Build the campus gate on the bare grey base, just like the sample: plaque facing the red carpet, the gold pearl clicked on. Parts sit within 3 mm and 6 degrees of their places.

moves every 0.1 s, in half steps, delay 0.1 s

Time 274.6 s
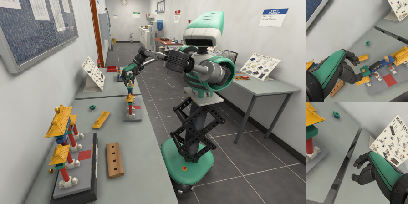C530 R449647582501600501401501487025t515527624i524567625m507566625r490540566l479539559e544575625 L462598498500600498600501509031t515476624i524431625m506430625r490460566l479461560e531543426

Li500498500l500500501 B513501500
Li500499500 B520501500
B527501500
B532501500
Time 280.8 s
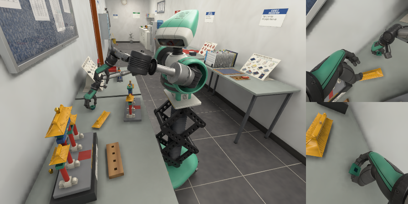C530 R382661507500600501446501416034t515524624i523573625m506573625r490540563l479540557e467599566 L419598486500600498600501509031t515476624i524430626m506431625r490459566l479461560e487543414

Rm499492498r500500497l500500498
R500486500 L493508491500502500500
R500464500t501516496i500492498r500501497l500501498 L481524474500504500500
R498448500 L465542456500506500500
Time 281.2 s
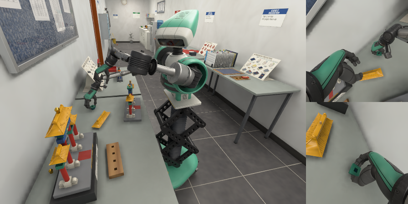C530 R382660507500600501446501416034t515523624i523572625m506572625r490540559l479540554e467599566 L419598486500600498600501509031t515476624i524430626m506431625r490459566l479461560e487543414

R500446500 L454556442500508500500
R500458500i499492499r500501499l500501498 L447564433500510500500
L446568429502512500500
R500494500 L444566429502512500500e503540476
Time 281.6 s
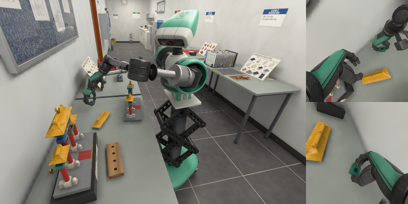C530 R382650507500600501446501416034t515523624i524572625m506572625r490541557l478541552e466596569 L410609475500600498600500503031t515476624i524430626m506430625r490459566l479461560e487550408

Rr499501499 L446568429500512500500e502540482
L446566429500512502500e499544488
L444568429502512502500e499546494
L446564431502510502500
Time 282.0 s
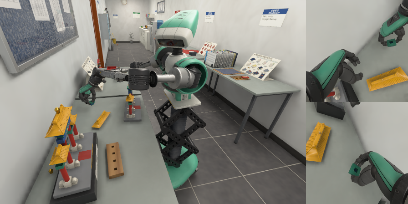C530 R382650507500600501446501416034t515523624i524572625m506572625r490542556l478542551e466596569 L399623461501600499600499494031t515476624i524430626m506430625r490459566l479461560e488559405

L451560438500510500500
L458552447500508500500
L465542456500506502500
L475528469500504502500
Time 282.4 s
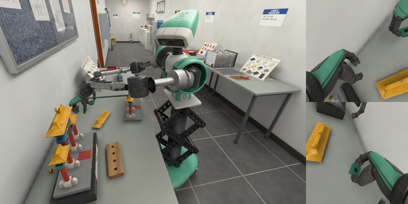C530 R382650507500600501446501416034t515523624i524572625m506572625r490542556l478542551e466596569 L389635448501600499599499487031t515476624i524430626m506430625r490459566l479461560e486569407

L488512484
Rt500515496r500501500
hold
hold
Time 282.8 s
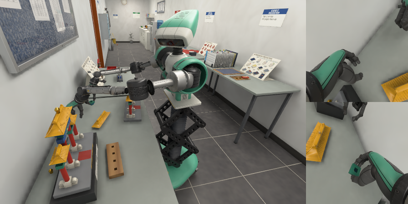C530 R382650507500600501446501416034t515523624i524572625m506572625r490542556l478542551e466596569 L385639444501600499599499485031t515476624i524430626m506430625r490459566l479461560e486572409

hold
hold
B494496500
B484490500
B473483500
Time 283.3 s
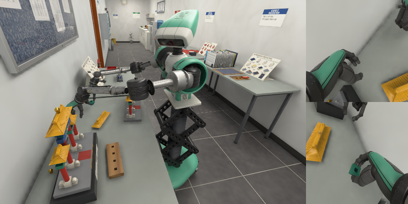C530 R382650508500600501446501416034t514523624i524572625m506572625r490543556l478542551e467596569 L385639444501600499599499485031t515476624i524430626m506430625r490459566l479461560e486572409

L509490509500500502500 B464477500
B458473500
B455472500
B457473500
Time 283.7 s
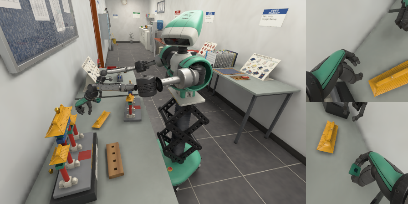C530 R394650519500600501446501416034t514523624i524572625m506572625r490543556l478542551e478596580 L397639456500600499599500485031t515476624i524430626m506430625r490459566l479461560e498572420

B461476501
B469481500
B480487500
B491494500
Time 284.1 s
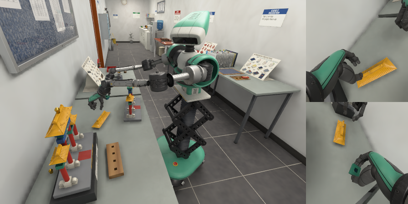C530 R408649532500600501446500416034t514523624i524572625m506572625r490543556l478542551e491596593 L411638470500600499599500486031t515476624i524430626m506430625r490459566l479461560e511572433

R495502495500500498500
hold
hold
hold
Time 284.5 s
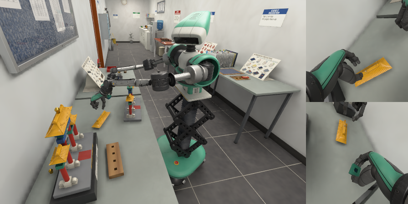C530 R409650534501600501446501416034t514523624i524572625m506572625r490543556l478542551e493596595 L412639471500600499599500486031t515476624i524430626m506430625r490459566l479461560e513572435

hold
hold
Rt502515497
hold
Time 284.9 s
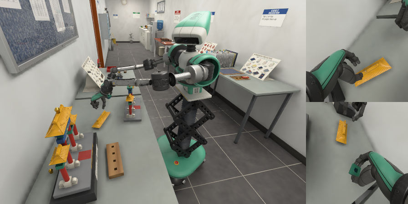C530 R409649534501600501446501416034t514523624i524572625m506572625r490543556l478542551e493596595 L412639471500600499599500486031t515476624i524430626m506430625r490459566l479461560e513572435

hold
R502494500
R502472500
R500446500
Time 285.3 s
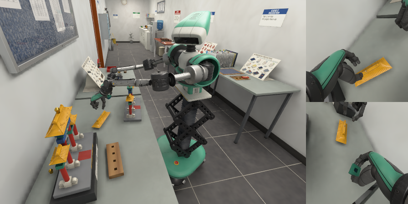C530 R409649534501600501446501416034t515523624i524572625m506572625r490543556l478542551e493596595 L412639471500600499599500486031t515476624i524430626m506430625r490459566l479461560e513572435

R504420500500504500500
R512406497500508500500
R525402495500520500500
R537408492500530500500
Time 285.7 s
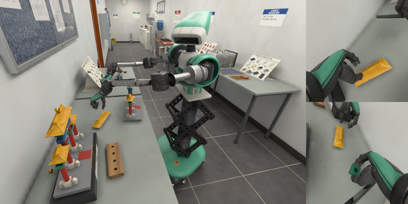C530 R410635534500600501444501417034t515523624i524572625m506572625r490543556l478542551e492592599 L412639471500600499599500486031t515476624i524430626m506430625r490459566l479461560e513572435

R554418488500536500500
R564428485500538500500
R575438483498538500500e512478536
R579442483498538500500
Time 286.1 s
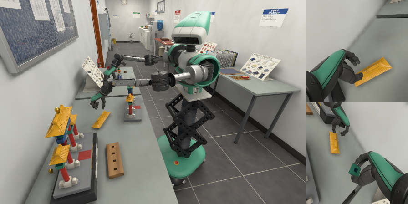C530 R420618532500600501426500433034t515523624i524572625m506572625r490543556l478542551e495587607 L412639471500600499599500486031t515476624i524430626m506430625r490459566l479461560e513572435

R582446484500538500500
R583446482500538500500
R581446481500538498500
R581446481500538498500
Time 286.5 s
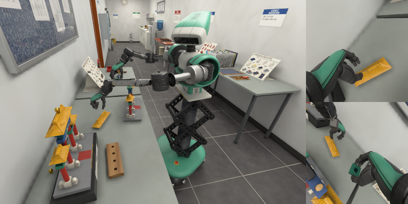C530 R436606528498600500411498455034t515523624i524572625m506572625r490543556l478542551e496584611 L412639471500600499599500486031t515476624i524430626m506430625r490459566l479461560e513572435

R581450481502538498500
R579458481502534500500
R568474484502528498500e480486467
R556494486500520498500e486482480
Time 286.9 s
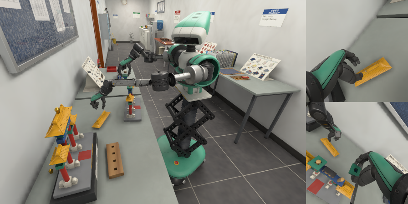C530 R452596524498600501402498480034t515523624i524572625m506572625r490543556l478542551e493581607 L412639471500600499599500486031t515476624i524430626m506430625r490459566l479461560e513572435

R535514492500510498500e495482493
R517524496e502494504
R506518499
R502508500500500498500
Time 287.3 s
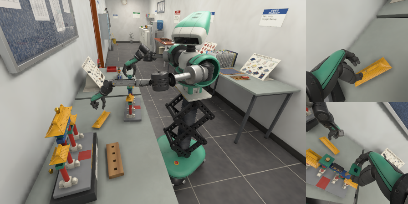C530 R460598523498600501401498490034t515523624i524572625m506572625r490543556l478542551e492579605 L412639471500600499599500486031t515476624i524430626m506430625r490459566l479461560e513572435

hold
hold
hold
R500502500
R500508498498500500500
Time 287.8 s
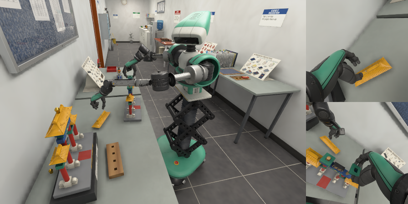C530 R460599523499600501401499490034t515523624i524572625m506572625r490543556l478542551e492579606 L412639471500600499599500486031t515476624i524430626m506430625r490459566l479461560e513572435

R500510498
R500510500498500500500
R500510500
R500512500
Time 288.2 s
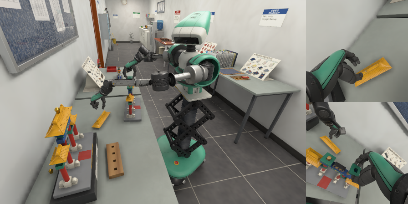C530 R460601522499600500401499490034t515523624i524572625m506572625r490543556l478542551e492580606 L412639471500600499599500486031t515476624i524430626m506430625r490459566l479461560e513572435

hold
hold
hold
R500514502500500502500
